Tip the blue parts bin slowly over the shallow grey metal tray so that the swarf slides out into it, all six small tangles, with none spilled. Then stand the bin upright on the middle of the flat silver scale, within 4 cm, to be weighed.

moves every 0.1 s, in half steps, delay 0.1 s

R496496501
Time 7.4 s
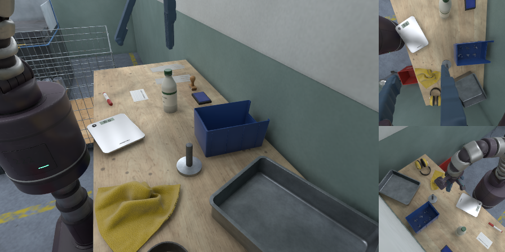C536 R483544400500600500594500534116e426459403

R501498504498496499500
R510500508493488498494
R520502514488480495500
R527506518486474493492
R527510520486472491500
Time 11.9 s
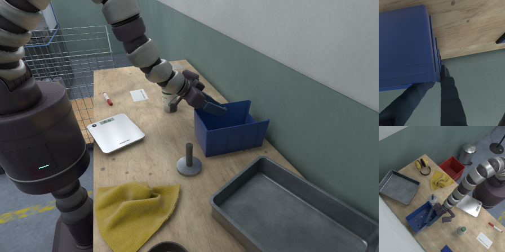C536 R532614429576560523471500596011e449513409

Re502504501
R498498500500500500488
R498496500
hold
hold
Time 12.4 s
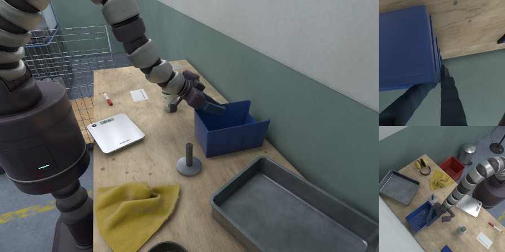C536 R532614428576560523471501596003e449513408

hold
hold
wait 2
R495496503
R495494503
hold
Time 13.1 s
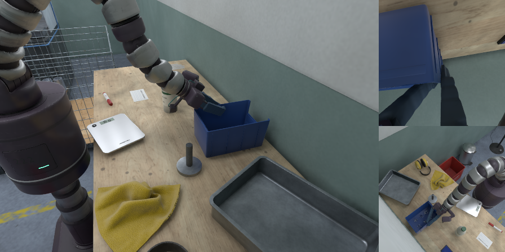C536 R532614429577560522471501596002e449513409

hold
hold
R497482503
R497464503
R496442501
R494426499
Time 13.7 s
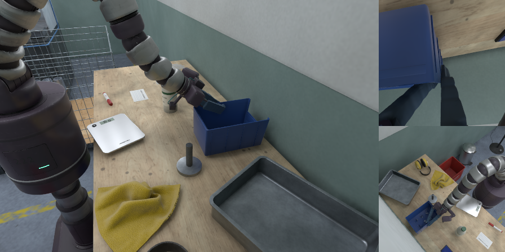C536 R531611429576561523471499596002e448510408

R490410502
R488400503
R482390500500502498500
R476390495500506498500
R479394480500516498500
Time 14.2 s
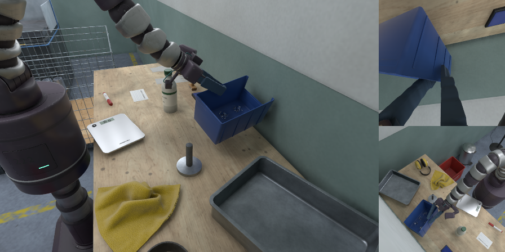C536 R528588430576561523472499596010e436492406

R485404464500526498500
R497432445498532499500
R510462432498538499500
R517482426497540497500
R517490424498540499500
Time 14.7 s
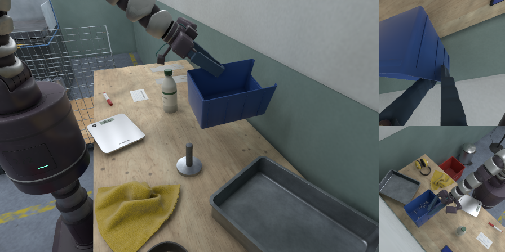C536 R526569417579561505495499600006e424479414

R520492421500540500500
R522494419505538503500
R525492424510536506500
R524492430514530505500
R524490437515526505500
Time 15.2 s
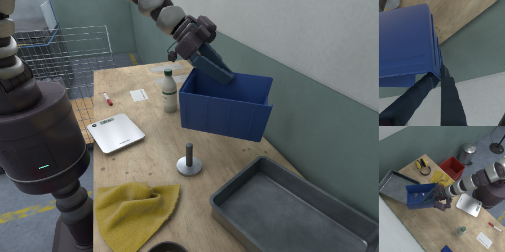C536 R532569396572567479532495595002e429482422

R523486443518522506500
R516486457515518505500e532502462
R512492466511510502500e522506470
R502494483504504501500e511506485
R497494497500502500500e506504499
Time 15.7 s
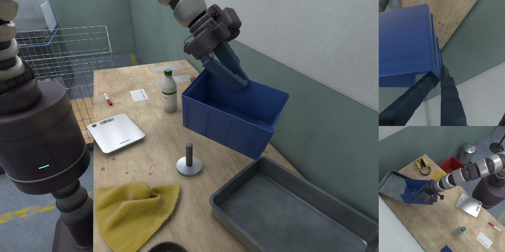C536 R538567382562575477551484585002e438482411

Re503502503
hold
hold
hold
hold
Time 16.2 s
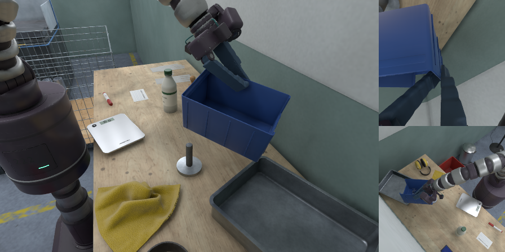C536 R538567381562575477551483584002e438482411

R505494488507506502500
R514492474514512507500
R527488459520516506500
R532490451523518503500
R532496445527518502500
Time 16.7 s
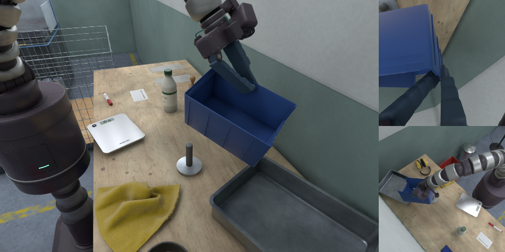C536 R542567375555581479562477575002e443483403

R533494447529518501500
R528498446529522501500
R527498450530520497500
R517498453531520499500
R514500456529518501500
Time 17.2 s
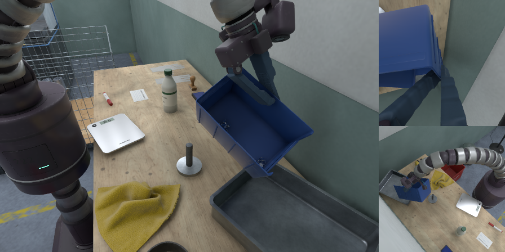C536 R550567361548587494576462552002e454490380

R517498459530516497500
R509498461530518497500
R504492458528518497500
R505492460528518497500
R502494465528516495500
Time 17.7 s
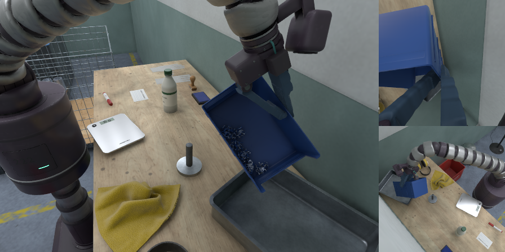C536 R554567350549587511583450526002e460502360

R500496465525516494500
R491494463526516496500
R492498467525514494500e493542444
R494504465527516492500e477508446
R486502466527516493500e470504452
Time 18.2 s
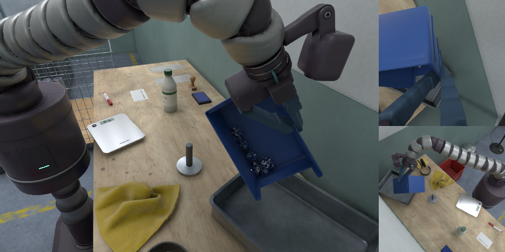C536 R555568339557579525581442499002e459513346

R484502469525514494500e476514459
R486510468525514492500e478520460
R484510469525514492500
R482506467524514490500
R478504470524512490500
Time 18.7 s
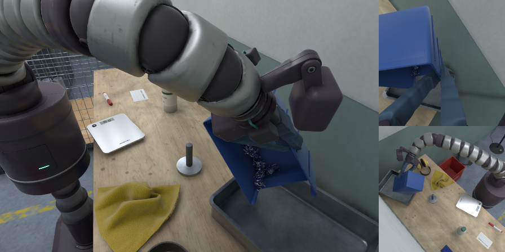C536 R552572330568566533573438473002e449512335

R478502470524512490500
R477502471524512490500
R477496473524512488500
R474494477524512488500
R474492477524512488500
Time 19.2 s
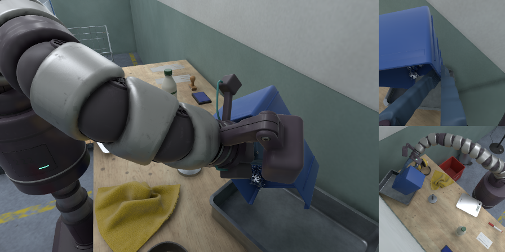C536 R547573322579548537561438450002e440517327

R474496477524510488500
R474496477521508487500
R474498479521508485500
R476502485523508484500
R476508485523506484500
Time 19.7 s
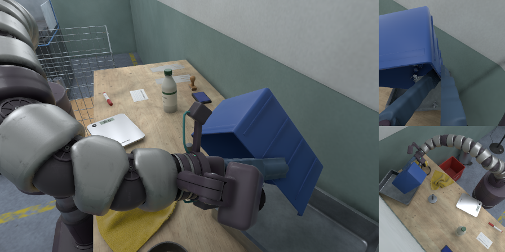C536 R541573317588531537548442434002e431524321

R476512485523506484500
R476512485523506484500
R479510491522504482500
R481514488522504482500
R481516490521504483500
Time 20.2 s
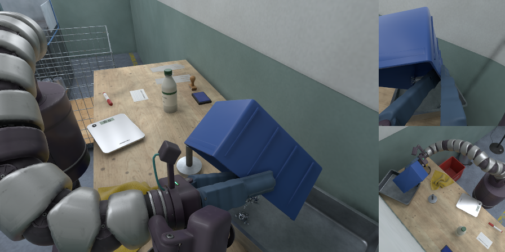C536 R536578312593507536535452420003e427539318

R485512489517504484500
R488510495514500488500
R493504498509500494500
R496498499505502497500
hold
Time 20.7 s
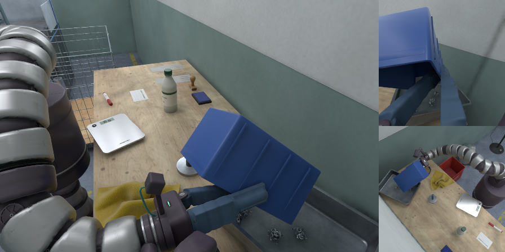C536 R533582310594493534528458414002e427553317

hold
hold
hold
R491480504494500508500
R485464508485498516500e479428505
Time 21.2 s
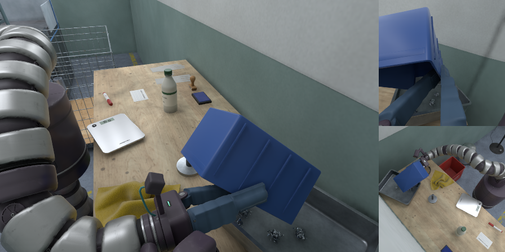C536 R533582310594494534528457414002e427554317

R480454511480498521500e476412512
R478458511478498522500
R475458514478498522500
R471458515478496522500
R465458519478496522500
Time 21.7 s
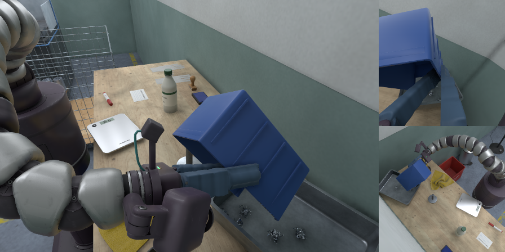C536 R529573313593517533537447424003e418529320

R461464526477496524500
R456468531475494526500
R455472533475492526500
R453476536477494526500
R450478541477496526500
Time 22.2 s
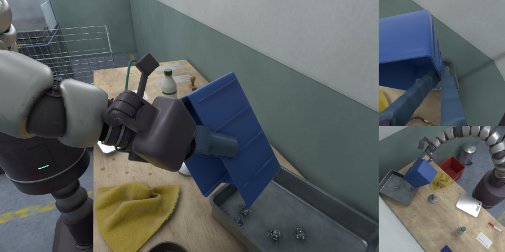C536 R517564322584548526553439441002e407500325

R448470547475494524500
R447468554475494526500
R447466554475496526500
R446470558475496526500
R445478563476496528500
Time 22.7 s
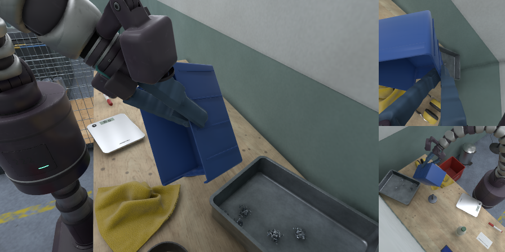C536 R504559333571569512567438458002e403474346

R446488566475496526500
R444496569477498526500
R443500571478498528500
R440508576476498528500
R441510580474498529500
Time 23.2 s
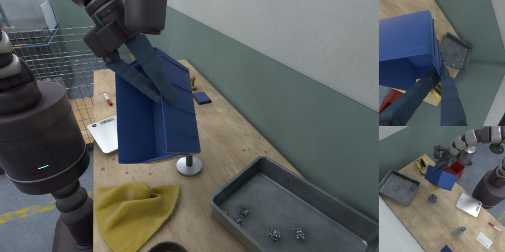C536 R487557350550586489582449475002e405462382

R438516583476500528500
R438520587476500528500
R438526587476498528500
R438534587476498530500
R440540584476500528500
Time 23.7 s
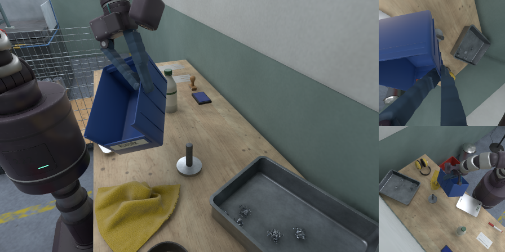C536 R472562367530589466592463485002e404469424

R440550586476500530500e492572605
R444556583478500530500e499558581
R446560583480500527500e502548567
R446562583482500527500e508544560
R448564582483500525500e517538554
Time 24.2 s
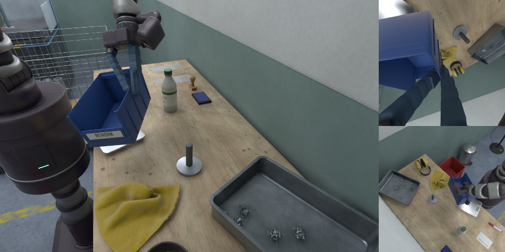C536 R457575387509582443598483490002e400489453

R448568582485500524500e524530548
R447566580489502521500e527528545
R451564580492502518500e530530540
R457566576497502513500e520534540
R465566562
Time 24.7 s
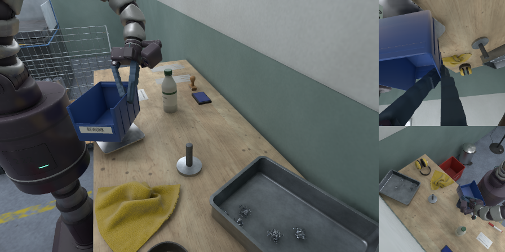C536 R444594409494570429600500491002e404501468

R476558537
R487538513
R493516506503500505500
R495502503
hold
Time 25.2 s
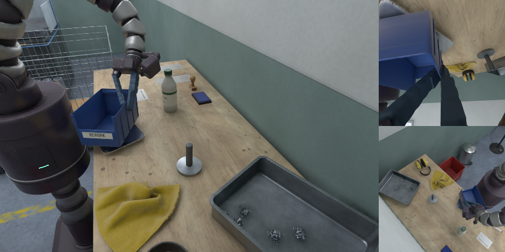C536 R441605415492570429600502491002e405509473

hold
hold
hold
R498498499
hold
hold
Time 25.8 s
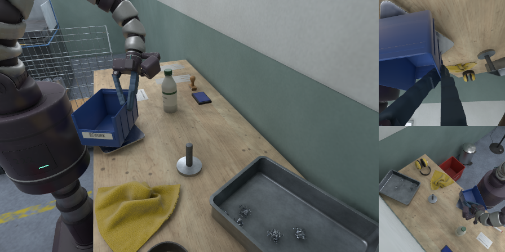C536 R441605415492571430600502491002e406509473

R498496499
R498496499499500504500
hold
R501498498502500501500
R503500497506500501500
R505500497508500500500
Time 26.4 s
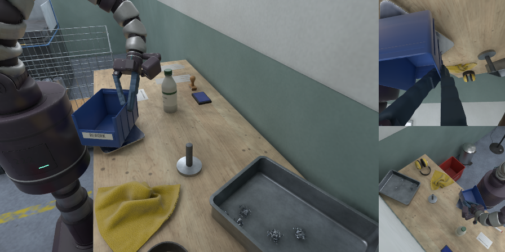C536 R442606415492571430600503491002e407509472

R506502499506500501500
R506502499506500501500
R508502500507500502500
R504502499
R502504500502498501500
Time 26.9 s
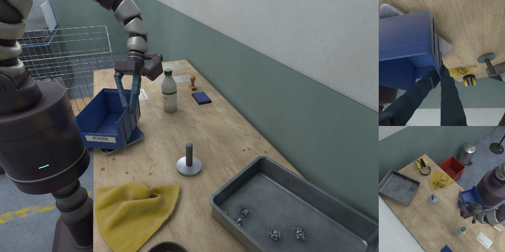C536 R443607414491575435599504491002e410506469

R498504500
R496504499
R498504499
R498496500
hold
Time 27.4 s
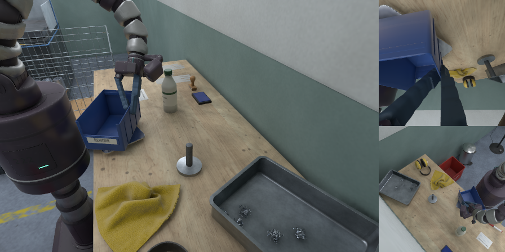C536 R444609414492576436600504492002e410507469

hold
hold
hold
hold
R498498499500500500526
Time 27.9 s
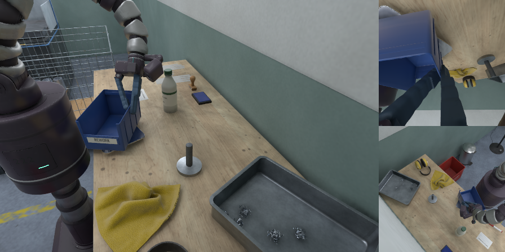C536 R444609415492576436600503492002e410507469

hold
hold
R498498499
R498494499500500500518
R506482499
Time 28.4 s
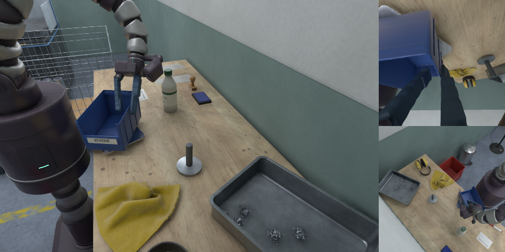C536 R444609414492576435600503492035e410507469

R513466501
R512444507
R508428515500500500540
R503418522498502500540
R504416526498502500540
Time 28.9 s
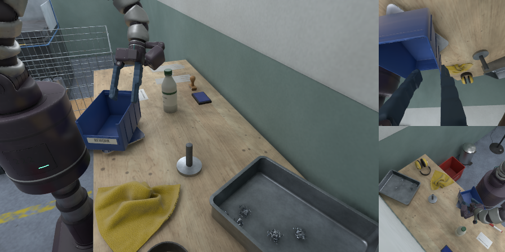C536 R446596417492576436600503492068e408499468

R505416530498500500538
R505420530
R505432528
R502450518
R502472510498502500500
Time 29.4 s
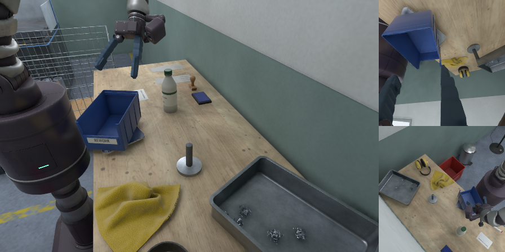C536 R447576426492576436600503492116e404488466

R499490502
hold
hold
hold
hold
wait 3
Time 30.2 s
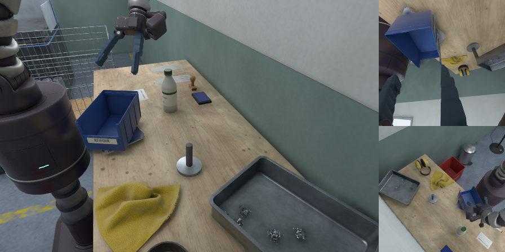C536 R448574427492576435600503491116e405487466

hold
R498496499
hold
hold
hold
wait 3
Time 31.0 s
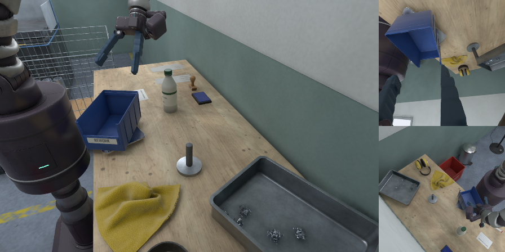C536 R448574427492576435600503491116e405487466

done
